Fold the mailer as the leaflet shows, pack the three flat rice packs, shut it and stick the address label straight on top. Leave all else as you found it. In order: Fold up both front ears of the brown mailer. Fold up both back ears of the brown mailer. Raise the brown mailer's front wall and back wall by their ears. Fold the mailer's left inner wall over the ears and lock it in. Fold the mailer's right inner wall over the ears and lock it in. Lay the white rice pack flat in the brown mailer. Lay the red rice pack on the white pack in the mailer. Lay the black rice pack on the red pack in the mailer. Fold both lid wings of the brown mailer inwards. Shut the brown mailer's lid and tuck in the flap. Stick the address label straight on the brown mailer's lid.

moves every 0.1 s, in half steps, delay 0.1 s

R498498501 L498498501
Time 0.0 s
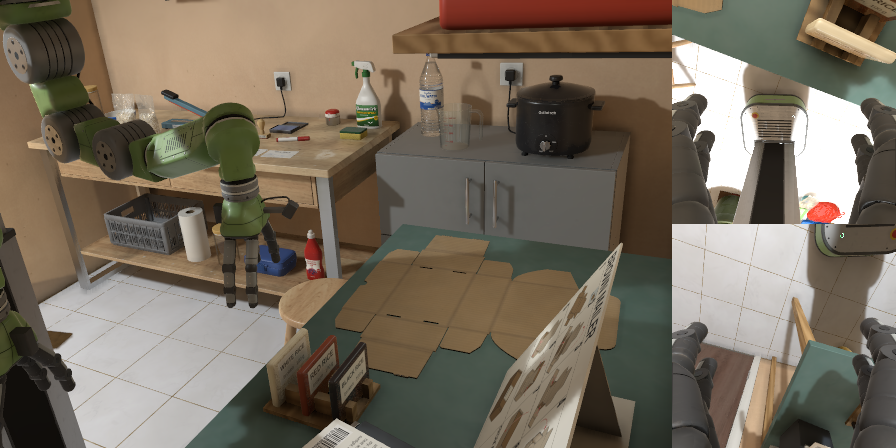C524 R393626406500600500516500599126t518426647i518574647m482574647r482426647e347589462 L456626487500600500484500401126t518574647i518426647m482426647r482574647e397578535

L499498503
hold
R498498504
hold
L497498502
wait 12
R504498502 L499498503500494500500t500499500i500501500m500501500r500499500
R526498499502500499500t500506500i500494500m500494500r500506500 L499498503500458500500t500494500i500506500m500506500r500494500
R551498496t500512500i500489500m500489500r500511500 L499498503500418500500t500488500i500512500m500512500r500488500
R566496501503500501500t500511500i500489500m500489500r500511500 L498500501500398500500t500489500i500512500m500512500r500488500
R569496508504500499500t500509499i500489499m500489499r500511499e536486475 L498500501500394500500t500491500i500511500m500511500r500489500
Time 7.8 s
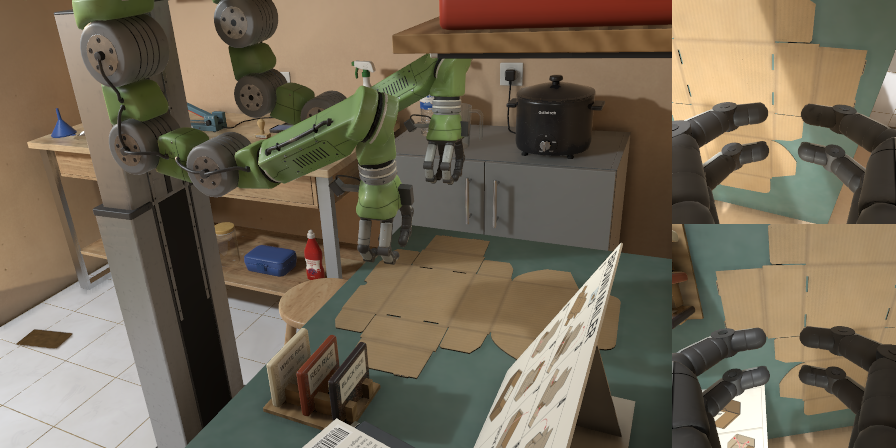C524 R515622493507599515543483589025t518479630i518520631m482520631r482479631e444584517 L551622569492598485543517589024t518520630i518480630m482480630r482520631e489588607

hold
hold
hold
hold
hold
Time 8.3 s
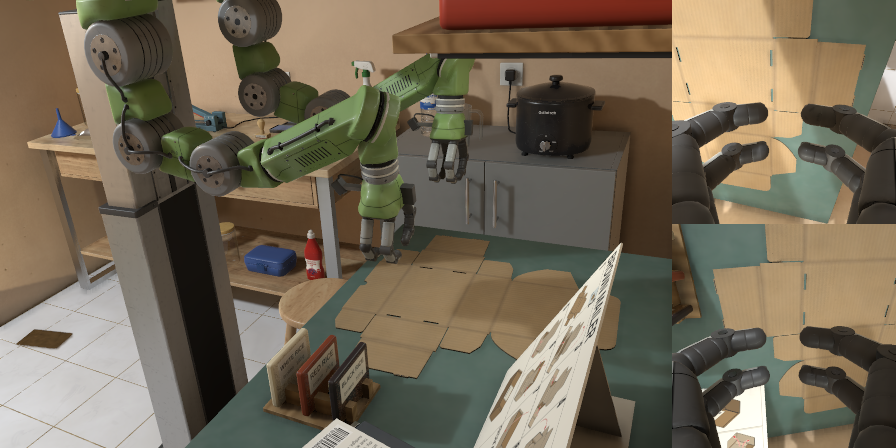C524 R515622493508599515543483589025t518479630i518520631m482520631r482479631e446584518 L552622569493599485543517589024t518520630i518480630m482480630r482520631e491588608

hold
hold
hold
hold
R497500500 L497500500
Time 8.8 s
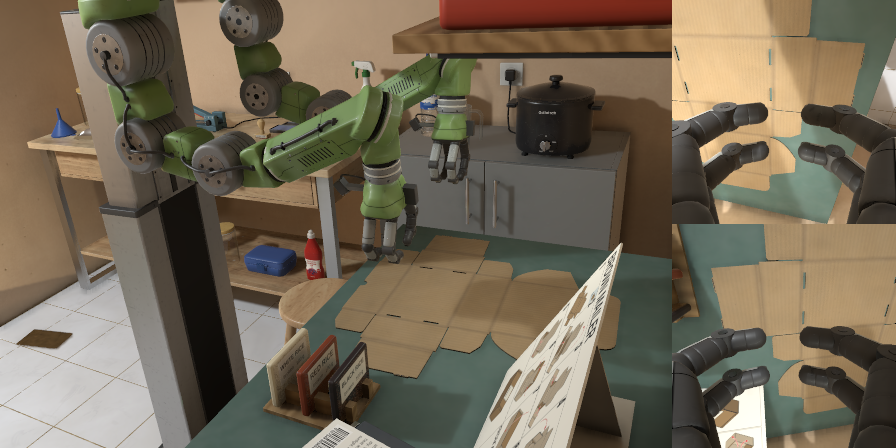C524 R516622493507599515543483589025t518479630i518520631m482520631r482479631e446584518 L553622569492599485543517589024t518520630i518480630m482480630r482520631e492588608

R497510500e504512498 L497510500e504512498
R499528502e504528498 L499528502e503528500
R499544502e501542498 L499544502e503544500
R499552502e503550500 L499552502e503552500
R497552500e501552498 L499552502e503554500
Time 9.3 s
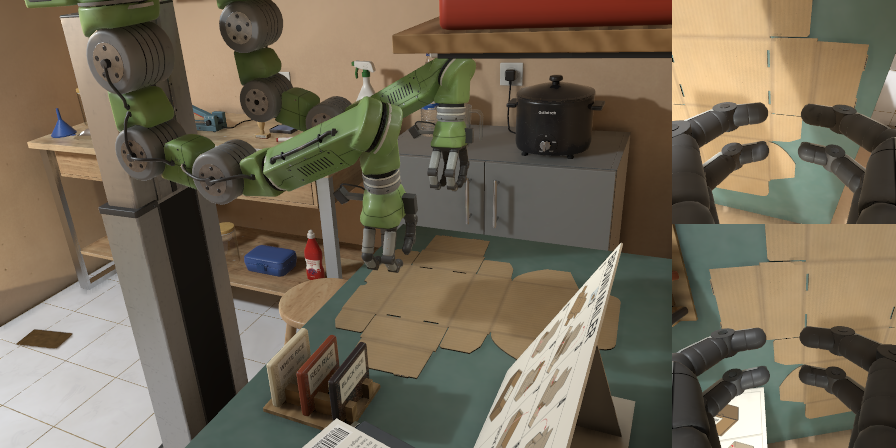C524 R516627493507599515543483589025t518479630i518520631m482520631r482479631e446589518 L553628569492599485543517589024t518520630i518480630m482480630r482520631e492594608

R497550500e503550500 L497550500e503550500
R497540500e504544498 L497540500e504542498
R499526502e507534498 L497526500e503532500
Re504516498
hold
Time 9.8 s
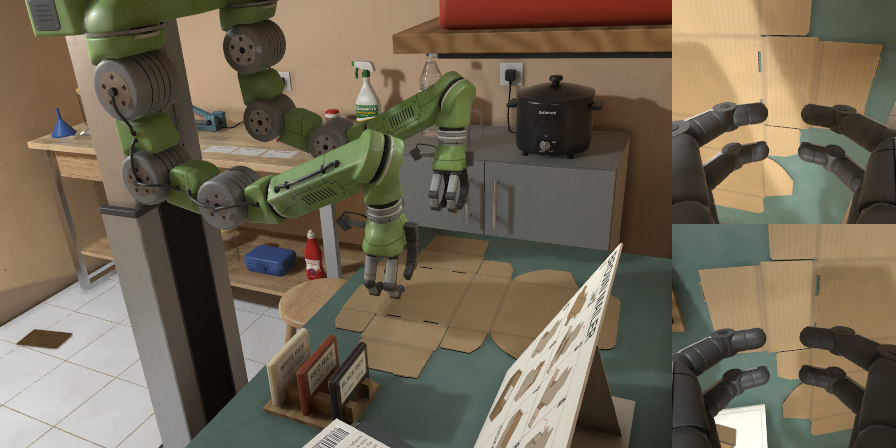C524 R516639493507599515543483589025t518479630i518520631m482520631r482479631e446601518 L553639569492599485543517589024t518520630i518480630m482480630r482520631e492605608

hold
hold
hold
R468526518 L468526518
R438552535 L438552535
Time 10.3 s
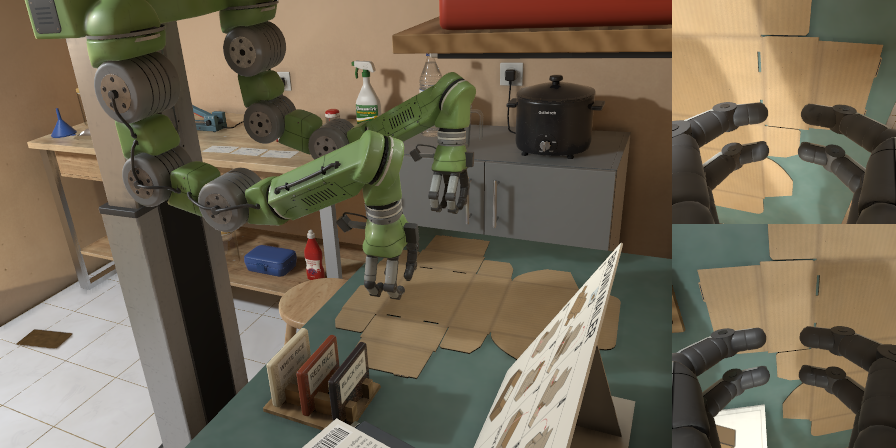C524 R516639493507599515543483589025t518479630i518520631m482520631r482479631e446601518 L553639569492599485543517589024t518520630i518480630m482480630r482520631e492606608

R421568547e419544543 L420566546
R422564545 L421562544
R429566543 L425564539
R440566536 L437566534499498502500
R463564524 L458566520
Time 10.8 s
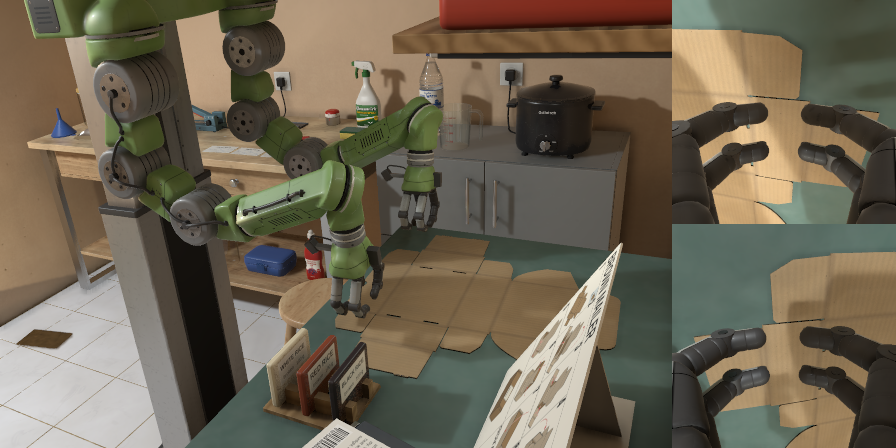C524 R501653502508599515543483589025t518479630i518520631m482520631r482479631e428612528 L537653578493599484543517589024t518520630i518480630m482480630r482520631e473619617

R480560515 L478562508
R494548508 L493548499
R499536504 L496534499
R499520502 L497518500
L497506500
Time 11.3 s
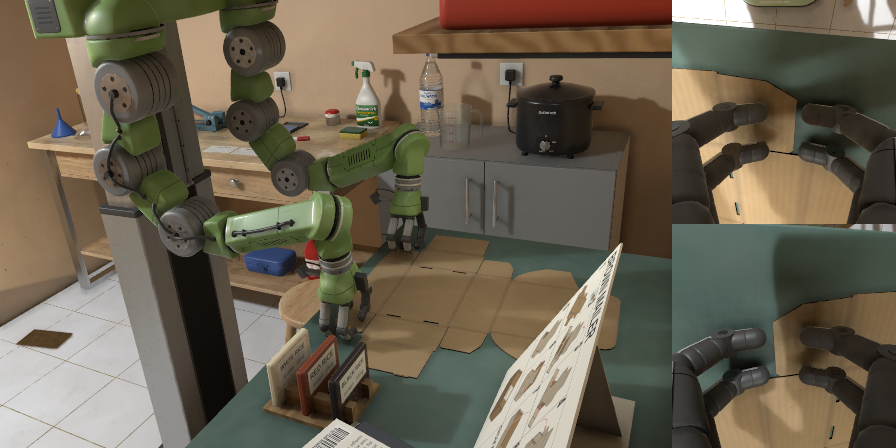C524 R494668507507599515543483589025t518479630i518520631m482520631r482479631e421619531 L529668581492598484542518589024t518520630i518480630m482480630r482520631e466627620

Rt500500501
Rr500499501 Lt500501501
R499502502 Lr500501501
R504502508t500499502r500499502 L495502493
R507502516 L493502487
R508504519 L493504484t500501501
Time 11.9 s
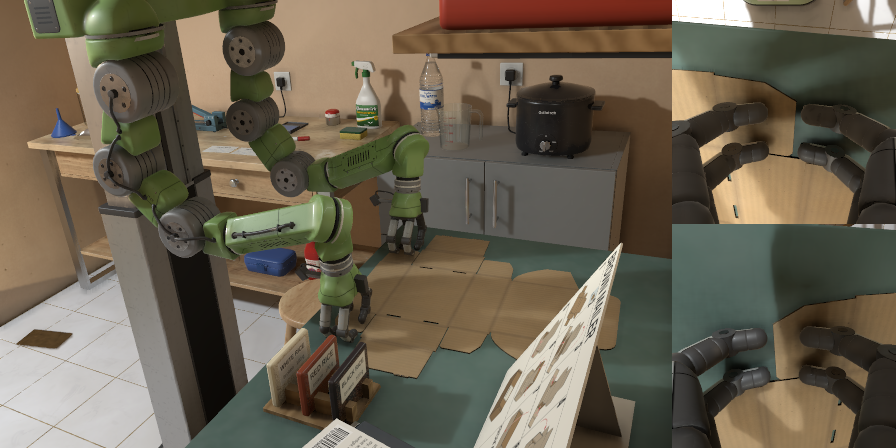C524 R494669507507599515543483589024t518480630i518520631m482520631r482480630e421619531 L529669580493598484542517589025t518520630i518480630m482480630r482520630e466627620

R506502515r500499501 L491502485t500501502r500501501
R504492514 L493492489
R504482511 L493480489t500498501
R504468514t500504499r500503499 L492466488t500496500r500497500
R505456517t500506498r500505498 L490456484t500494498r500495498
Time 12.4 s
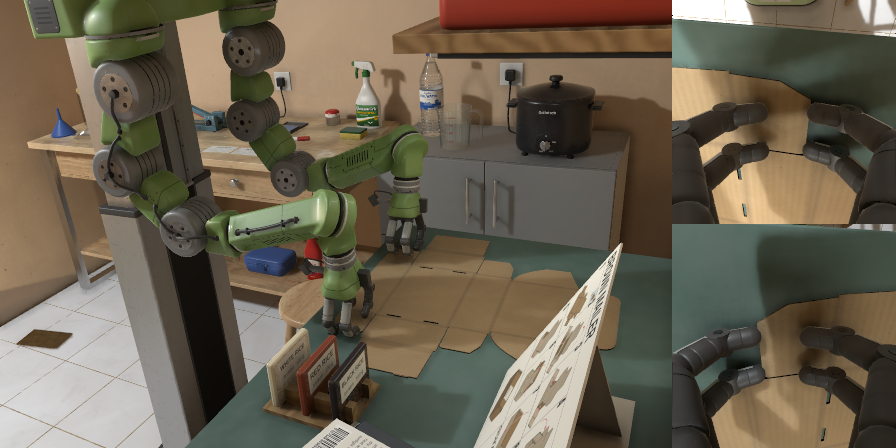C524 R496667510507599515543484589029t518475633i518520631m482520631r482475633e422618531 L529667578493599485542517589030t518525633i518480630m482480630r482525632e466627619

R509450528t500508497r500507498 L483452476t500492497r500493498
R512452536t500509496r500508497 L480454468t500493497i500501500m500501500r500494497
R518460545t500507497i500497499m500497499r500507497 L476462457t500492496i500504498m500504498r500492496
R521474550506500499500t500507497i500494498m500494498r500508497 L472472452497500503500t500492497i500505498m500505498r500492497
R523484554511500496500 L470482448492500507500r500494498
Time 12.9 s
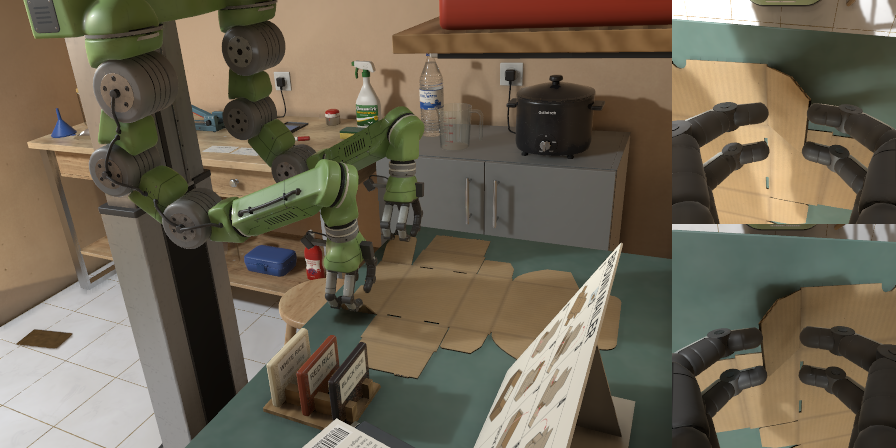C524 R498656514508599514543484589027t518477631i518520631m482520631r482477631e424614532 L527656574494599485543517589029t518525631i518480630m482480630r482524631e468622617

R521494553515500494500t500502500i500496498m500496498r500504499 L472492449487500507500i500503499m500503499r500497500
R521508550516500493500t500502501i500497498m500497498r500503500 L475508451482500509500t500499501i500503499m500503499r500497500
R519522546516500493500i500499499m500499499 L477522456482500509500t500499501i500503499m500503499r500497500
R514538540515500494500t500499503i500501501m500501501r500500502 L479536462487500507500t500501502i500501499m500501499r500499501
R513542531512500494500t500495503i500507503m500507503r500494504 L483542471489500504500t500505503i500494503m500494503r500507504
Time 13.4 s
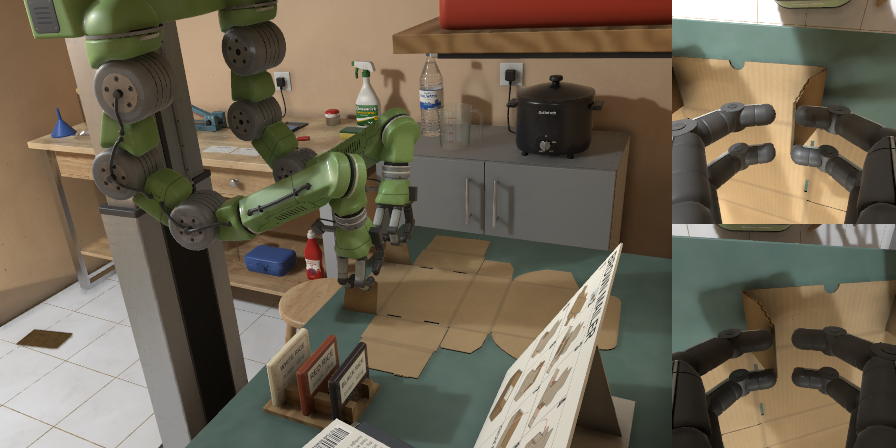C524 R504654528512596524542473587013t518485628i518514628m482514628r482485627e426617532 L520654560488596475542528587014t518516628i518486628m482486628r482514627e468625615

R506548518t500494502r500494503 L490548484i500493503m500493503r500509505
R501546508t500494502 L494548495
R497534503t500497501r500497501 L497532500t500502501r500504501
R497510500r500498501 L499508502
R498472499 L500472503
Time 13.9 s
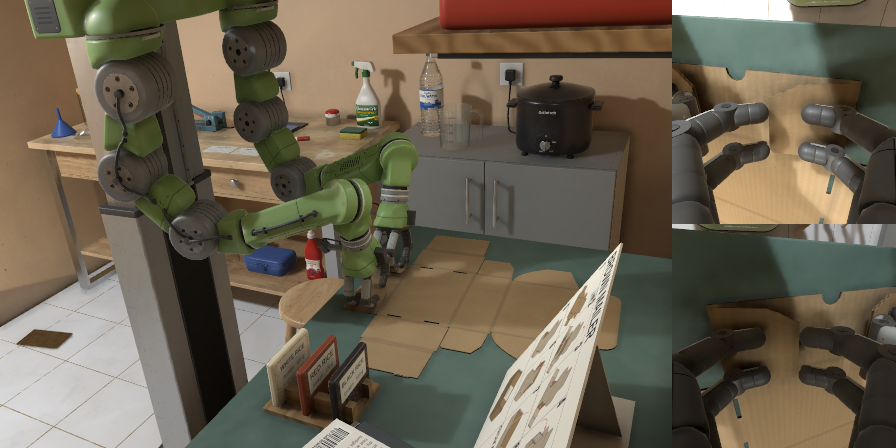C524 R506665532514595529541468585025t518479631i518520630m482520630r482480630e425621533 L518665556486595471541532585024t518521631i518480631m482480631r482521631e466630616

R500438497r500499500 L500440503
R503418490497500500500t500501500r500501500 L507420503503500500500r500499500
R508422481492500504500r500501500 L519420505507500498500t500499500
R524442458488500506500 L549442506511500496500
R542468436488500506500 L579468507512500494500
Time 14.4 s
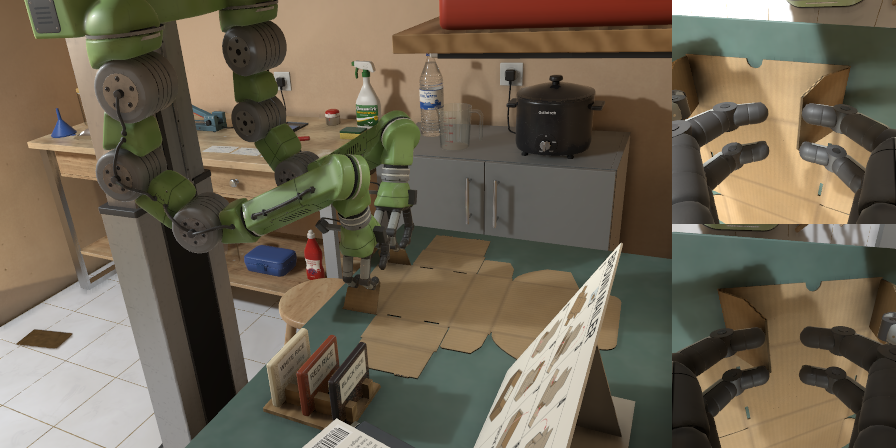C524 R507653531514595528542469585026t518478631i518520631m482520631r482479631e428616532 L519653556487595472541531586025t518521631i518480631m482480631r482522631e470624613

R557492420491498505500 L597492507512500494500
R561508415491500505500 L603508506509500495500
R561520415492500504500 L603520506507500495500
R558526418 L601526505504500495500
R557530420496500499500 L599530505503500497500
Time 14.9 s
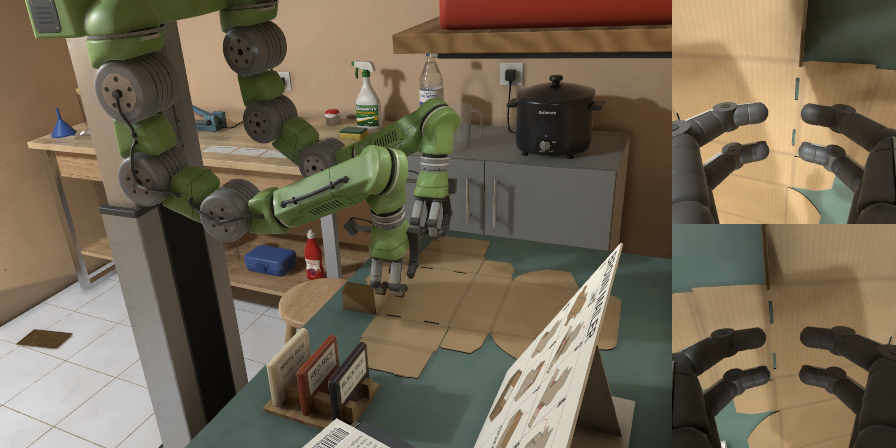C524 R519649512508598519543479588025t518479631i518520631m482520631r482480631e445609524 L541649558490598481542521588024t518520631i518480631m482480631r482521631e487616606

R557532420496500499500 L599532505503500497500
R560532420 L599532505
R556534424496502499500 L594534501501498496500
R544542443 L572540499
R529548464 L547548499
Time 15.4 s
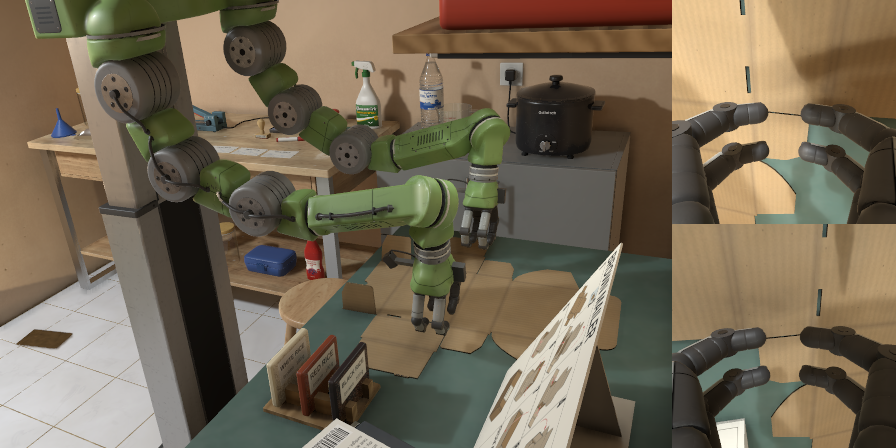C524 R536658490506598517543482589025t518479631i518520631m482520631r482480631e462601512 L569658559491598484543518589024t518520631i518480631m482480631r482521631e505607601

R514548486 L521548499
R504540498 L504540498
R499526504 L496524499500500497500
L496508499
R497504503498500499500 Lt500501500
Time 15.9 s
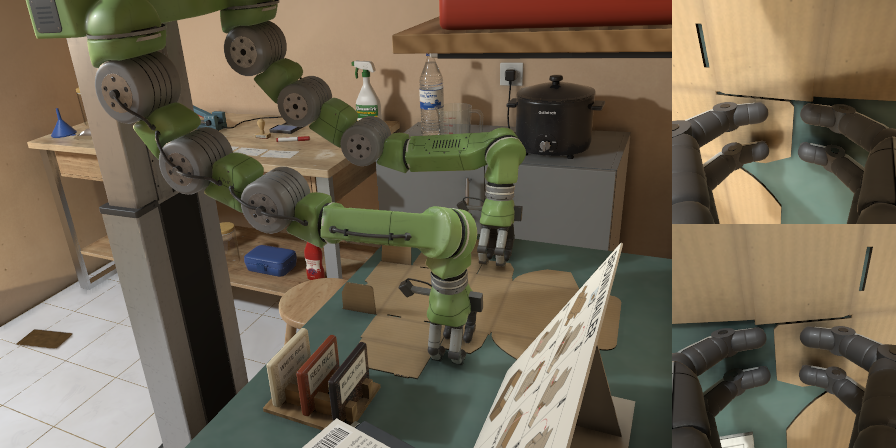C524 R540668485507598516543482589025t518479631i518520631m482520631r482480630e466599509 L576668559491598484542518589024t518520631i518480631m482480631r482520630e510604600

Rr500499500
R497504503 Le500478500
hold
Rt500500501
R499504504 L496504499
R502504510r500499501 L496504492t500501501
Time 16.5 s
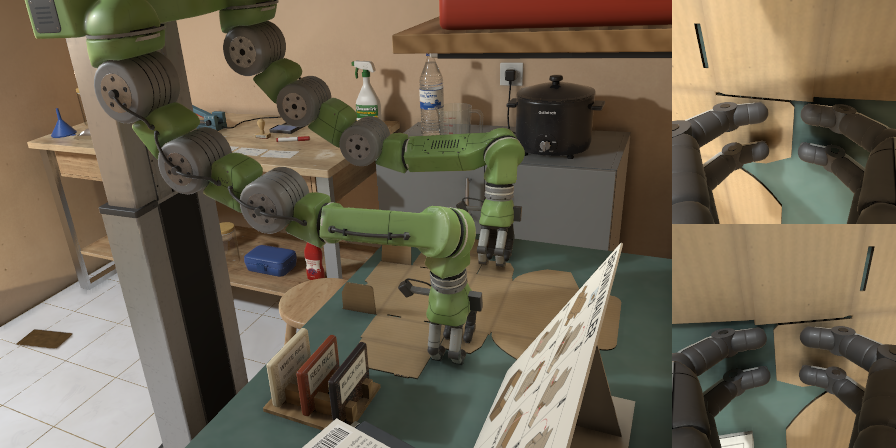C524 R540669485508599515543483589025t518480630i518520631m482520631r482480630e466600509 L576669559493598484543517589024t518520630i518480631m482480631r482520630e510604600

R507504516 L494504485r500501501
R509504518r500499501 L491504482r500501502
R505502517 L491502485
R501492514 L490492490t500500501
R503480513 L490480490
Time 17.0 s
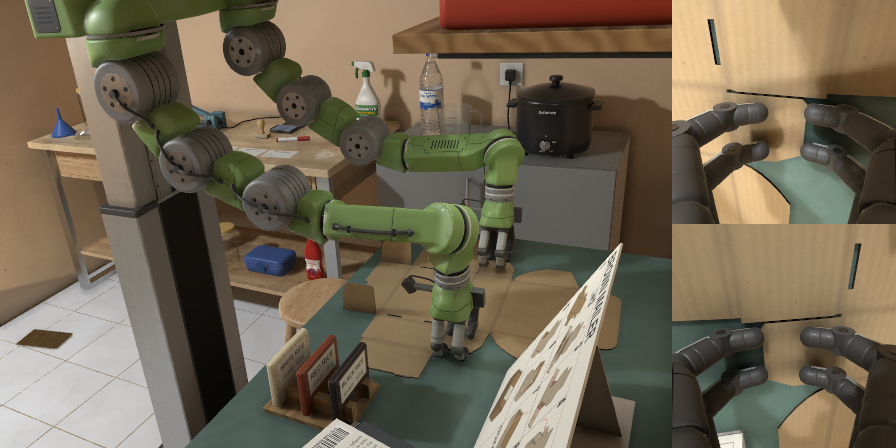C524 R542668487508599515543484589027t518477631i518520631m482520631r482477631e467599510 L576668556493599485543517589027t518523631i518480631m482480631r482523631e510603599

R504468514t500504499r500503499 L490468487r500497499
R505456519t500505498 L488456483t500495498r500495498
R507452529t500507497r500505498 L482452475t500493498r500493498
R513452538t500508497r500506497 L477452468t500492497r500492497
R516462547t500509497r500507497 L473462457t500491497r500491497
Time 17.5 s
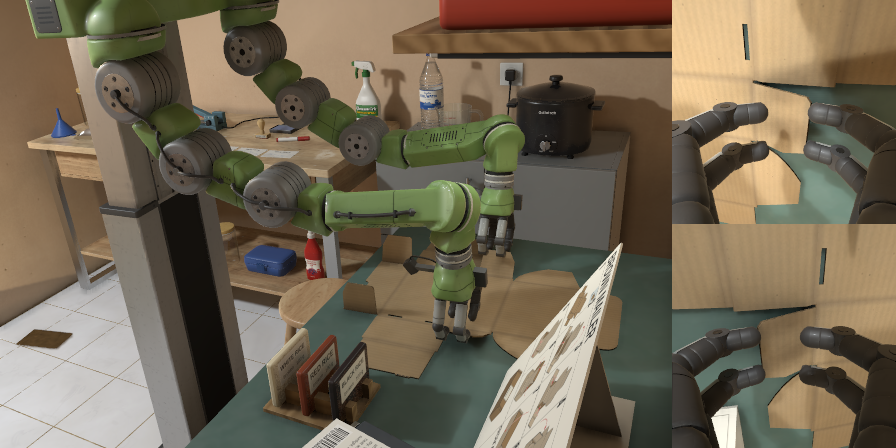C524 R543660489508599514543484589029t518475632i518520631m482520631r482475632e467598511 L575660554493599485543517589030t518526633i518480631m482480631r482525633e509603598

R520474552504500501500r500506498 L471474451497500503500t500492497r500492497
R520486555510500498500t500505499 L470486448492500507500
R521494553515500494500 L471496451487500507500
R520508552516500493500t500500501r500499502 L471508453484500507500t500501502r500501502
R518524548516502493500t500499502r500497503 L473522457484500507500t500503502r500502502
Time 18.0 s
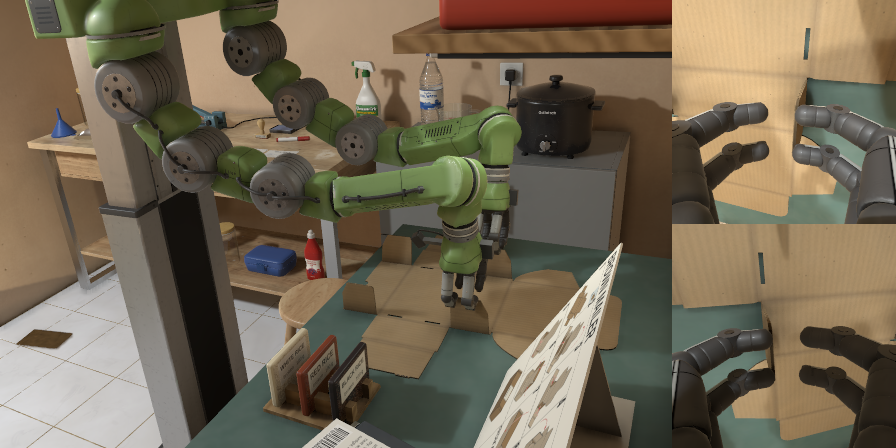C524 R549652502510597521542477588020t518485628i518520631m482520631r482484628e470595515 L568652541490597479542523588019t518515628i518480631m482480631r482515628e508601593

R514538540513502493500t500497503r500496503 L478538464487500507500t500504503r500504503
R512546533511500493500t500496503r500496502 L483546471489500507500t500504502r500504503
R508548519t500496502 L489548481r500504502
R500548510r500498500e506512499 L492548494t500502500r500504502e501498498
R496532502t500497501e504510498 L496532502e502500501
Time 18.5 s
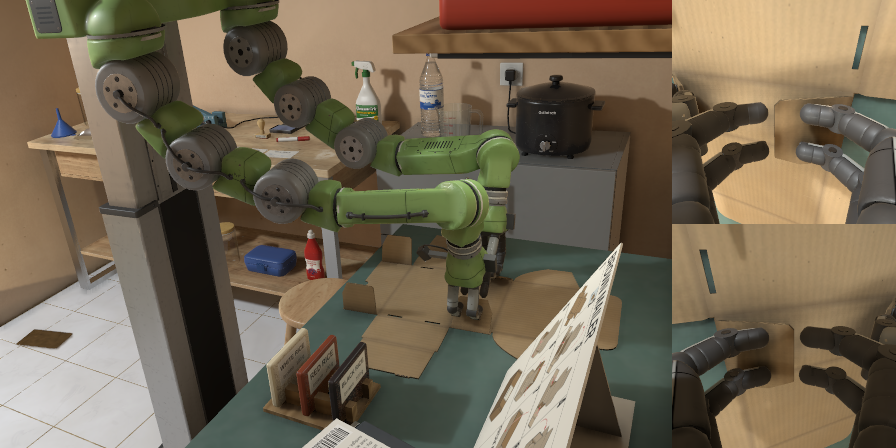C524 R553663510514595529541468585023t518481631i518520631m482520631r482480631e471598516 L564663533485595471541532585024t518520631i518480631m482480631r482519631e507602592

R494512501e503506497 L497510503r500503501
R497480500e501500498 L497480503
R497456500t500498501e503498497 L497456503
R497442500500500500500 L499442502
R494442498499500502500 L496440505r500501500
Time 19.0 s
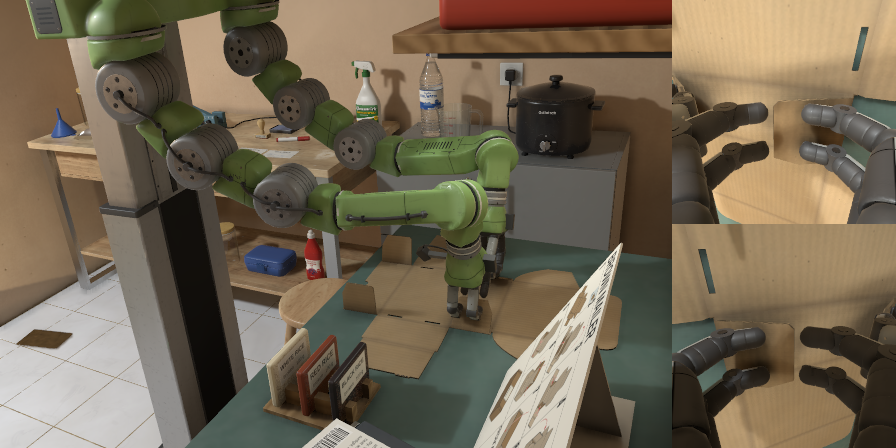C524 R553660509515595529541468585026t518478632i518520631m482520631r482479630e470601516 L564660534486595471541532585025t518520630i518480631m482480631r482522631e507603592

R486434489492500507500 L488436518505500494500
R476430476483500512500t500501499 L474434535510500488500r500499499
R472446465473498517500 L449454551509498479500r500498499
R473470460470498522500 L426480563505496471500
R480492468476498520500 L409498571504496467500
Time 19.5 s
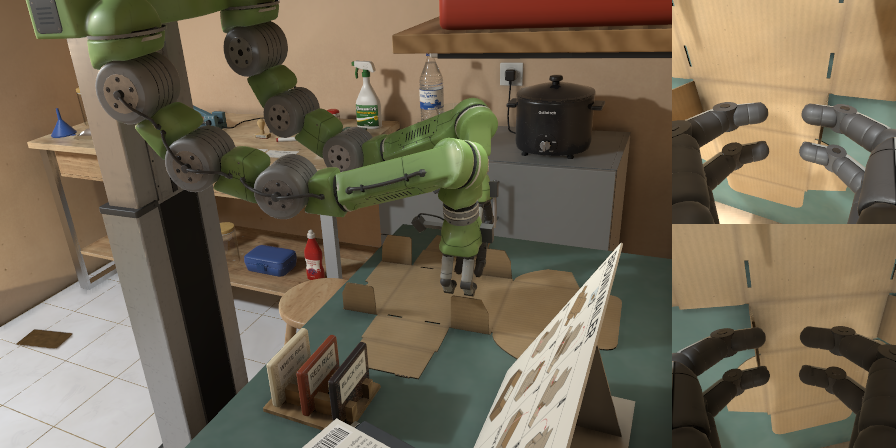C524 R549646503506599516543483589025t518479631i518520631m482520631r482479630e471596517 L558647541497597475543524587025t518521630i518480631m482480631r482521631e500608595

R486504479486500511500 L408500570504496467500
R491514485489500507500 L411502569504496470500
R493514487491500505500 L411502569504496470500
R493516489493500505500 L411502569504496467500
R495518493495500503500 L413504566504496467500
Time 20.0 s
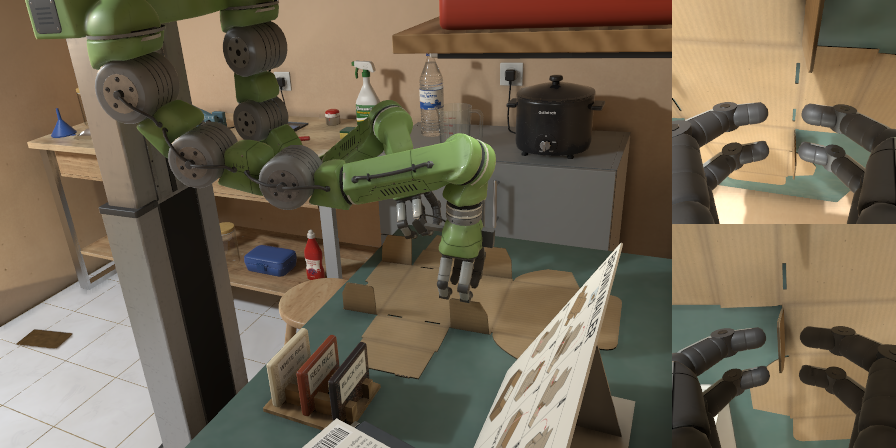C524 R546648498497600504544498590025t518479631i518520631m482520631r482479630e474593518 L536646559527594477544509589025t518521630i518480631m482480631r482521631e470626612

R494522498 L429520553503498474500
R497524500 L451538538503498484500
R497528500 L476554520
R500526500 L492558507501500498500
R500516500 L497540500
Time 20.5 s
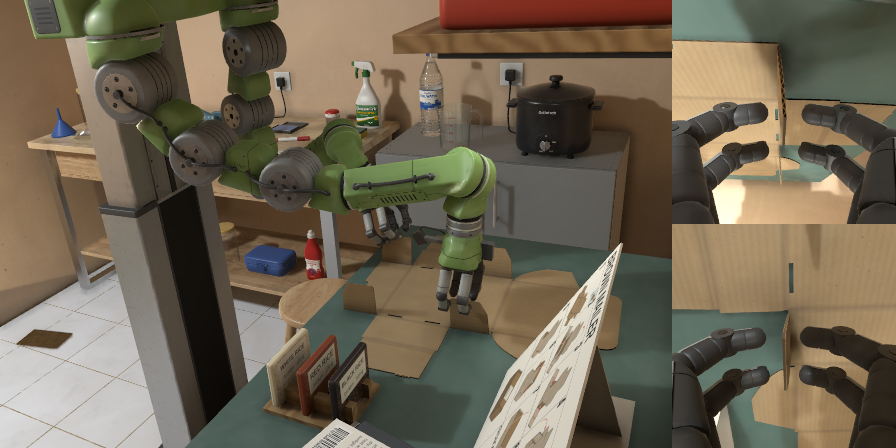C524 R545655497495600502544500590025t518479631i518520631m482520631r482479630e474594518 L524655569542588479543500590025t518521630i518480631m482480631r482521631e447631630

hold
hold
hold
hold
hold
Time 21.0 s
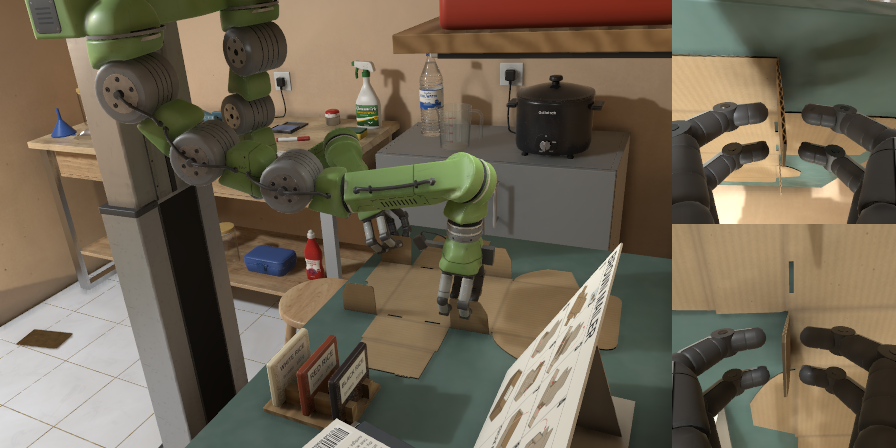C524 R545656497496600502544500590025t518479631i518520631m482520631r482479630e474595518 L524658569542588480544500590025t518521630i518480631m482480631r482521631e446632631

R497498500
R496498499
hold
R497498500
hold
hold
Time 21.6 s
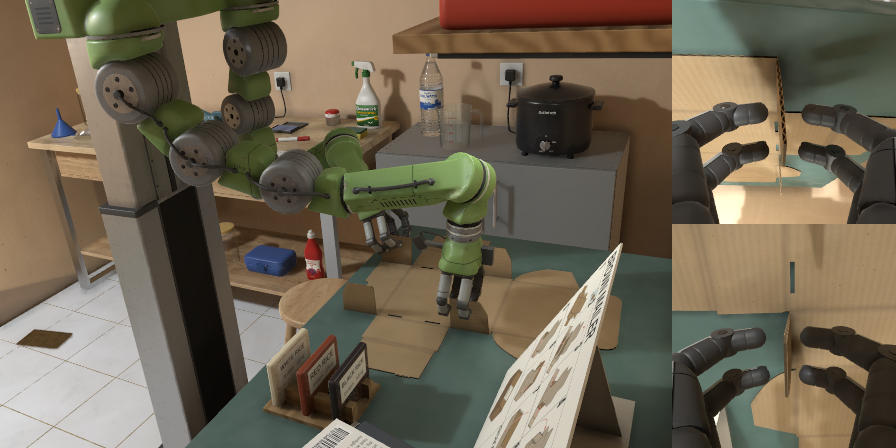C524 R545656497496600502544500590025t518479631i518520631m482520631r482479630e474595518 L524658569542588480544500590025t518521630i518480631m482480631r482521631e446632631

Rt500505500i500495500m500495500r500505500 Lt500495500i500505500m500505500r500495500
hold
Rt500505500i500495500m500495500r500505500 Li500505500m500505500r500495500
Rt500503500i500495500m500495500r500505500 Lt500497500i500505500m500505500r500495500
Rt500503500i500495500m500495500r500505500 Li500505500m500505500r500495500
Rt500503500i500495500m500495500r500505500 Lt500497500i500505500m500505500r500495500
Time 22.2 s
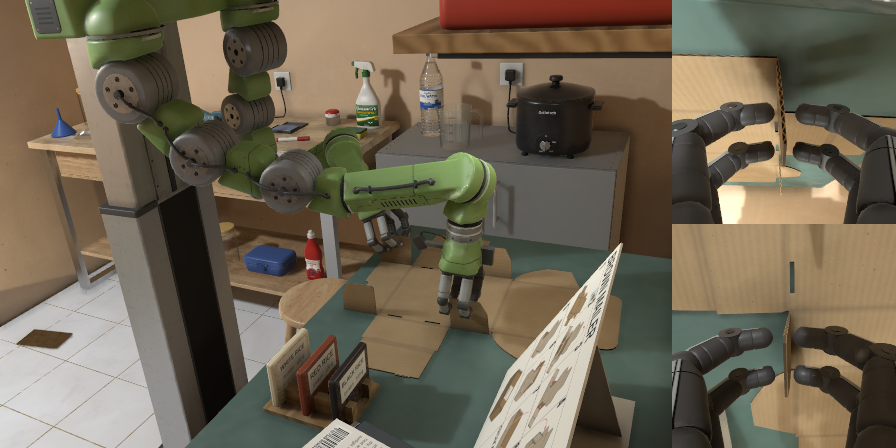C524 R545656497496600502544500590014t518485631i518515631m482515631r482485631e474595518 L524658569542588480544500590014t518516630i518485631m482485631r482515631e446632631

Rt500503500i500495500m500495500r500505500 Lt500497500i500505500m500505500r500495500
Rt500504500i500495500m500495500r500505500 Lt500496500i500505500m500505500r500495500
Rt500504500i500495500m500495500r500505500 Lt500496500i500505500m500505500r500495500
Rt500504500i500495500m500495500r500505500 Lt500496500i500500499m500505500r500500499
Rt500504500i500499500m500500499r500500499 Lt500496500i500500499m500501500r500501499
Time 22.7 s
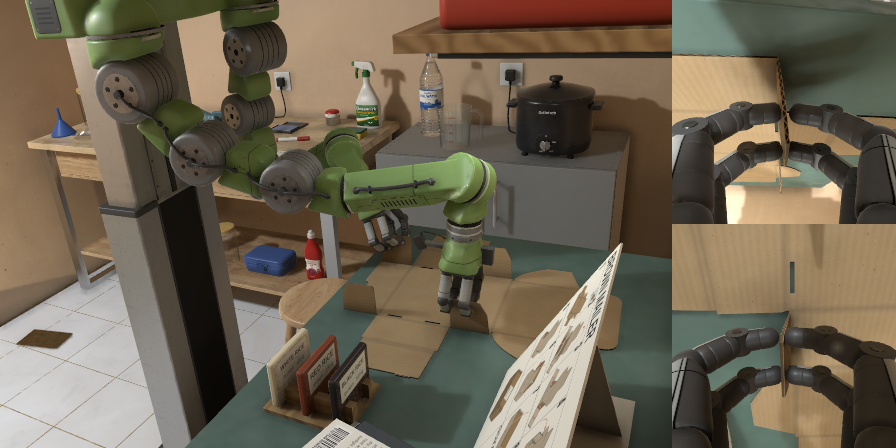C524 R545656497496600502544500590002t518490631i518508631m482508631r482491631e474595518 L524658569542588480544500590004t518511631i518491631m482492631r482509631e446632631

Rt500502498i500496497m500496497r500505497 Lt500496500
Rt500507494i500488491m500487491r500513491 Lt500501500i500501499m500502499r500498499
Rt500511491i500480486m500480486r500520486 Lt500496497i500510495m500510494r500490495
Rt500513491i500478484m500478485r500522485 Lt500491493i500518489m500518488r500483489
Rm500479485 Lt500487490i500522484m500522483r500477484
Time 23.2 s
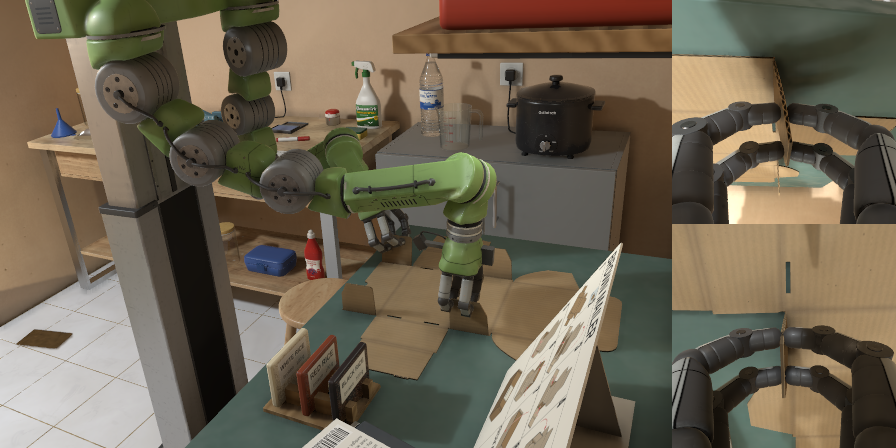C524 R545656497495600503544500590000t518492630i518507630m482507630r482492630e474595518 L524658569542588480544500590002t518508631i518490631m482494631r482510631e446632631

hold
Rr500522484 Lr500480486
Rt500511492 Li500520485m500522484
hold
hold
R493498502492498488500 L507498498508500512500
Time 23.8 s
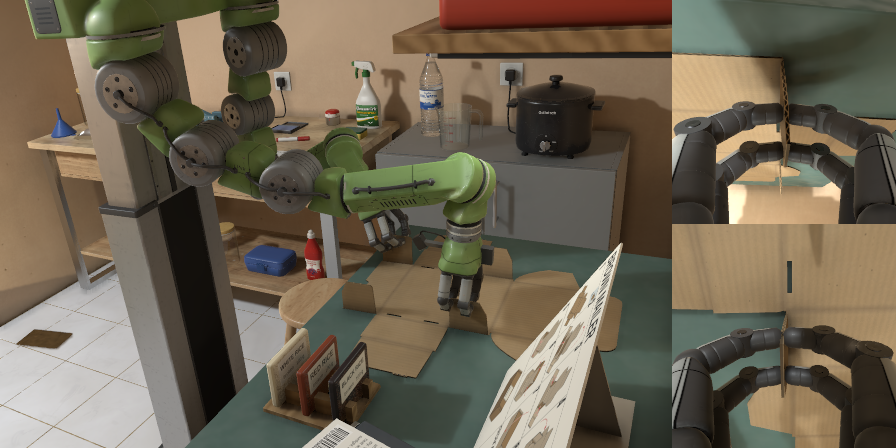C524 R545656497496600503544499590000t518493630i518507630m482507630r482492630e474595518 L524658569542588479544501590000t518507630i518493631m482494631r482508630e446632631

R487496510484498475500 L512496492516498525500
R480496512481498466500 L516492490518498532500
R478496511481498466500 L515494491518498535500
R480500509482498468500 L518496491518500535500
R481502511484498466500 L518498491518500535500
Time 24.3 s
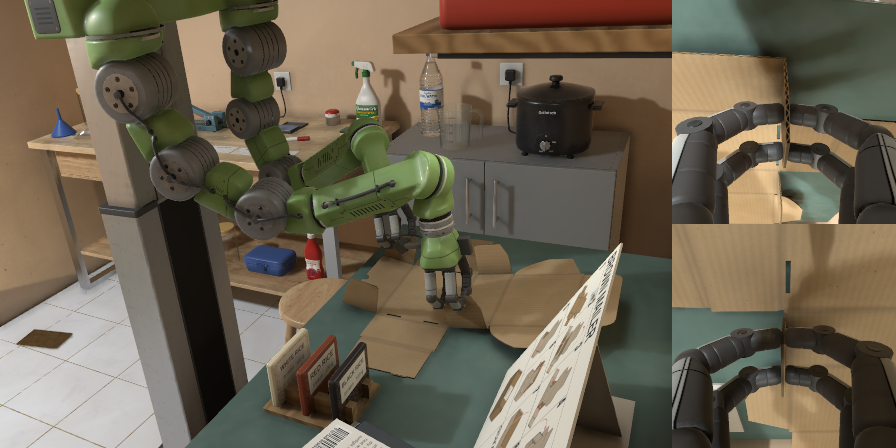C524 R543655499516598492544500590000t518493630i518507630m482506631r482492631e460609524 L526657567524596488544500590000t518507630i518494630m482494630r482508629e458629620

R480504512484498466500 L518500491518498535500
R480504512482498468500 L519502489518498535500
R481506511482498468500 L519504489518498535500r500481488
R482508509484498469500 L515504491516498534500
R488506506491498480500 L508506496511498522500
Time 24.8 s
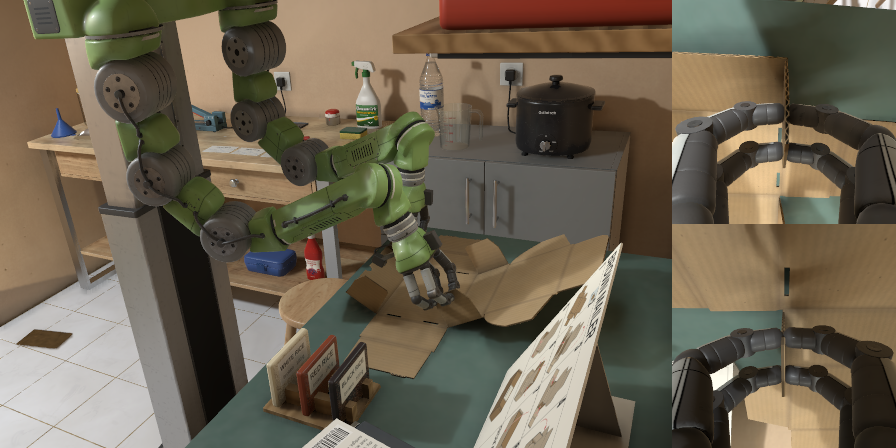C524 R539655501544587478544500590000t518493629i518507630m482506631r482492631e440623531 L530655565495600502544500590000t518508630i518494630m482494630r482508629e475616608

L501506498505498509500
R499504502498498499500t500511493m500479483r500523482
hold
hold
Lt500505504i500499502
Lt500523511i500490504
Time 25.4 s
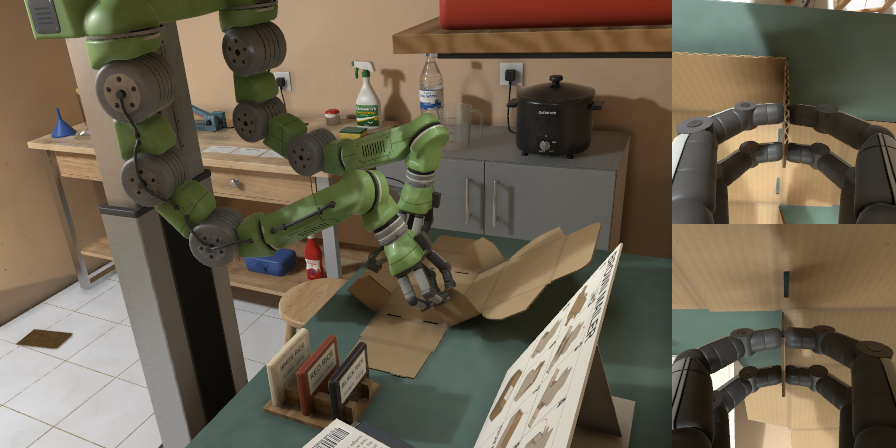C524 R538655502551582475544500590000t518493629i518507630m482506631r482492631e434626532 L531655565486599507544500590000t518508630i518494630m482494630r482508629e480610605

Lt500522510i500489505
Lt500521507i500489505
Lt500512502i500488504
Lt500505501i500492504
Lt500500499i500494503
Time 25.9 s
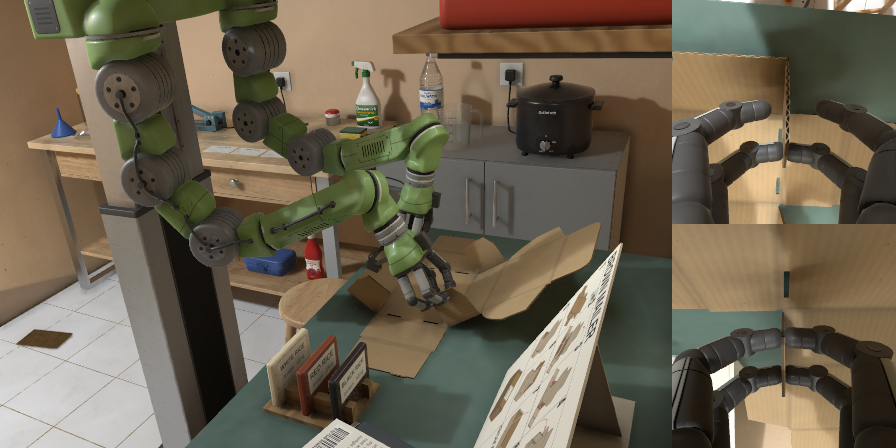C524 R538655502551582475544500590000t518493629i518507630m482506631r482492631e434626532 L531655564486599507544500590039t519535641i518480637m482494630r482508629e480610605

Lt500497499i500497503
hold
Rt500510494m500479482r500523481
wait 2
Rt500481511i500510505
Rt500479510
Rt500477511
Rt500482503i500512504
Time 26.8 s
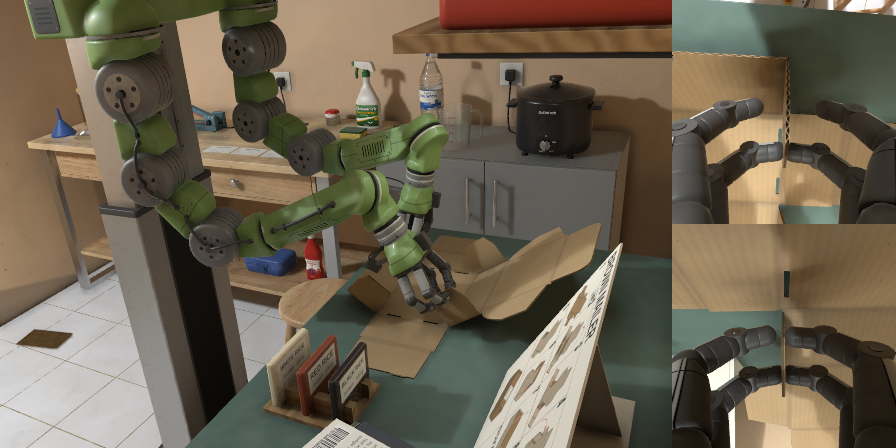C524 R538655502551582475544500590014t518481638i518511633m482506631r482492631e434626532 L531655564486599507544500590041t519532640i518475640m482494630r482508629e480610605

Rt500491501i500510504
Rt500497500i500507504
Rt500502499i500504503
Rt500503499i500503503
hold
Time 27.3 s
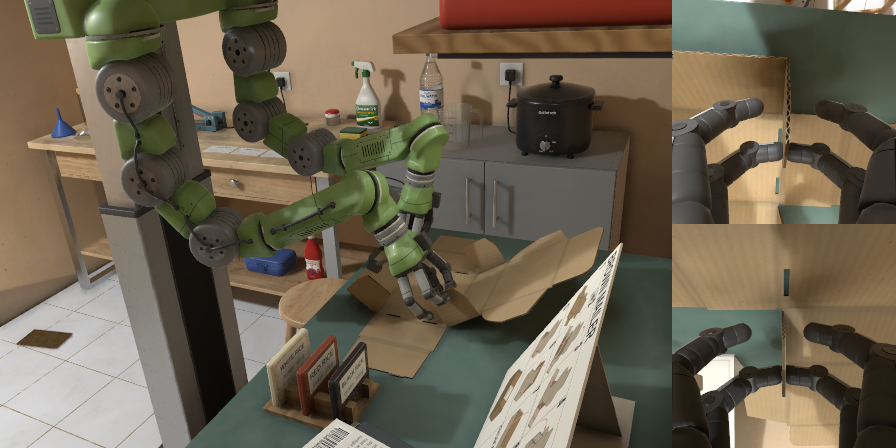C524 R538655502552582475544500590042t518467640i518525640m482506631r482492631e433626532 L531655564486599507544500590041t519532640i518475640m482494630r482508629e480609605

hold
R489504507504500511500 L504512498
R480504512511500522500 L511516493500500497500e509508492
R476504514513498528500 L513520493e509510492
R475508516515498530500 L513520493500498497500e508510493
R473510517515498530500e519488495 L515522494500498497500e508510496
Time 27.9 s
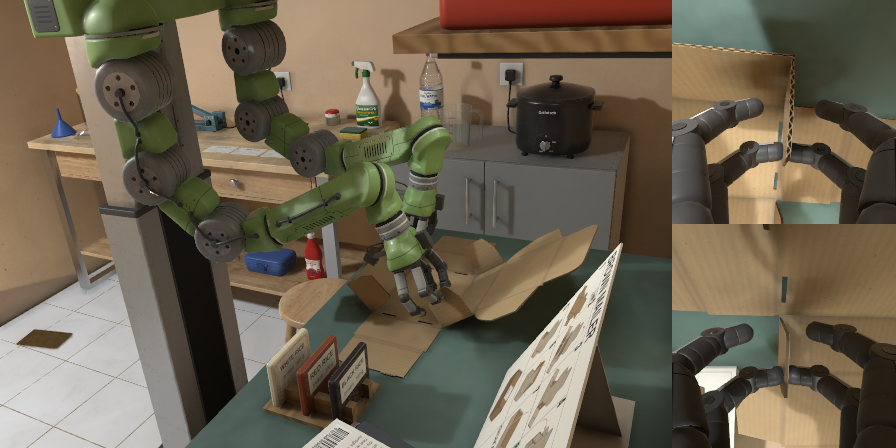C524 R535655503540589480544500590042t518468640i518526641m482507631r482492630e437623531 L534656563487599506544500590041t519532640i518475640m482494630r482509629e481610604

R473514517515498533500 L513522493498498496500e507510495
R475520516516498534500e526488493 L512522494497500497500e505508497
R476524514516498534500e540478486 L511520493497500497500e505508497
R474528513516498534500 L512522492498498496500e507510495
R477532512515498535500 L512522492
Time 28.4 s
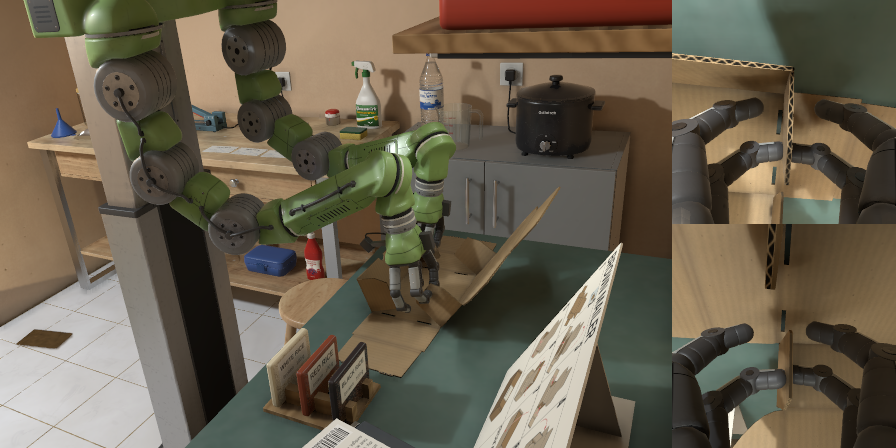C524 R528656507518598491544500590042t518468640i518526641m482510631r482494626e445619529 L537660561491599504544500590041t519532640i518475640m482494631r482509629e482612603

R478536511515498530500 L513524493500500497500
R482536509510498523500t500502499 L512522494
R488528506506498515500 L507516495498500499500
hold
R496510505
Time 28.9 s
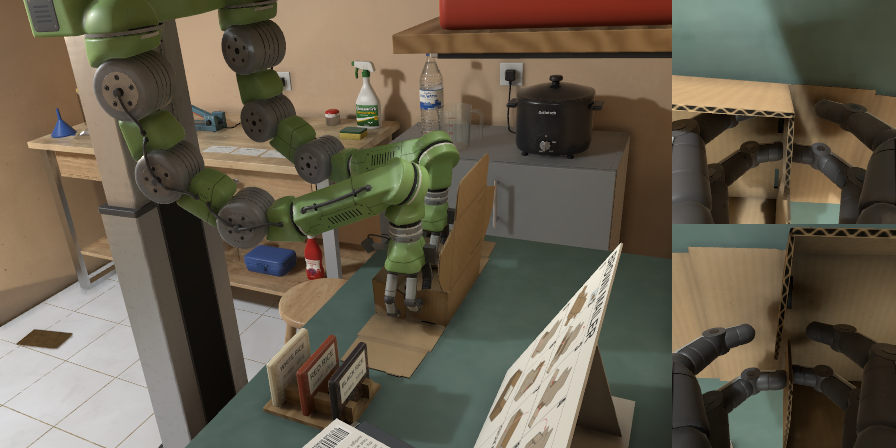C524 R524660508502600499544500590041t518469639i518526641m482510632r482495625e450615527 L540664560492600504544500590041t519532640i518475640m482494631r482509629e483613602

hold
hold
hold
Rt500497501i500494502
Rt500515498
Rt500514501
